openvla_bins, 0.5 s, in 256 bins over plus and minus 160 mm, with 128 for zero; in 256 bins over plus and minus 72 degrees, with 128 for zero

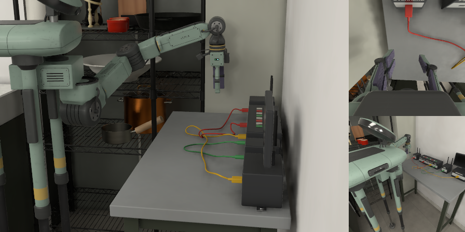R 177 -119 1945, 5 95 30, -16 31 -94, 60. Base. Camera 1426, -1 -96 -27

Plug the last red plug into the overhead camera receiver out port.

123 126 128 128 128 128 128 128 128 128
